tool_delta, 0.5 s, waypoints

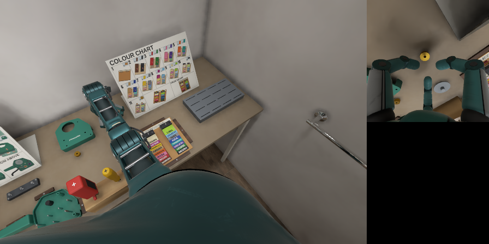R -342 679 447, 13 99 -2, 79 -12 -61, 38, tips 0 -27 137, 23 13 136, -24 14 136. Base. Head 9 57. Camera 723, 0 84 54, 100 0 0

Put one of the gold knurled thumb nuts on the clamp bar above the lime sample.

R507491518502494501501t500500499i501500500m500500500 B500500500 E499500
